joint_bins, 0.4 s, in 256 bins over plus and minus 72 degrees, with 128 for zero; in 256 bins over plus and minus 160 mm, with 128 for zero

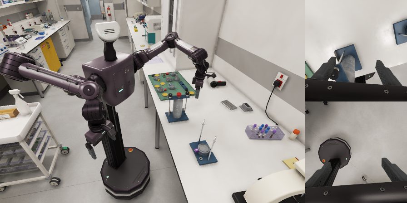R joints 16 134 -9 132 -66 37 130, 322 -375 316, 0 0 -100, 0 -100 0, 110. L joints 129 45 -129 89 -81 26 144, 525 318 283, 0 0 -100, 31 -95 0, 87. Torso joints 859. Base. Camera 753 -645 901, -43 68 -59, 85 52 -1

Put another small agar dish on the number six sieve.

126 128 129 127 128 128 128 255 127 127 128 127 128 128 128 201 128 58 178 148
